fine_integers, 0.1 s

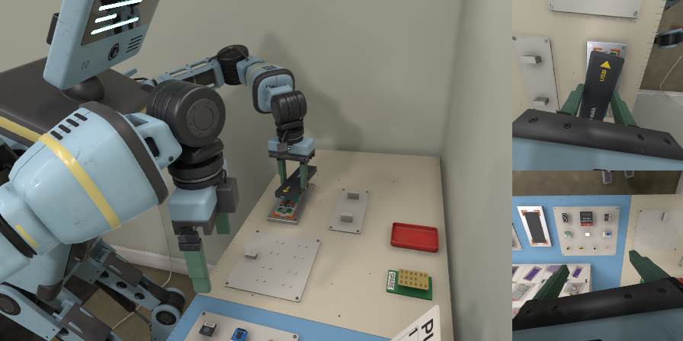R 459 -312 246, 0 0 -100, 0 100 0, 110. L 534 168 83, 1 -1 -100, -93 37 -1, 48. Camera 615 -711 590, -18 87 -47, 98 15 -10
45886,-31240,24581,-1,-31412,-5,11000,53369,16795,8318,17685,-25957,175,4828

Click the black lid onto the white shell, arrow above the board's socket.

45895,-31228,24597,-1,-31414,-3,11000,52248,16799,6911,19564,-24549,131,3879
